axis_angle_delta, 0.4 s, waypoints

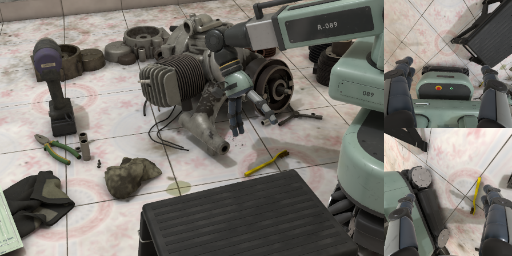R 137 -482 178, 22 56 -80, -21 -77 -60, 126, tips 0 -75 146, 12 74 146, -12 74 147. L 529 -7 525, 0 0 -100, 0 -100 0, 126, tips 0 75 145, 12 -74 147, -12 -74 147. Camera 1155 -11 895, -70 -46 -54, -53 85 -3

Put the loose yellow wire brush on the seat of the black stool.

right position: -5.0 6.9 -3.8; rotation: 0.93 0.35 0.04 14.5; thumb: 0.0 0.0 0.1; index: 0.0 0.0 0.0; middle: 0.0 0.0 0.0
left position: 0.0 0.0 0.0
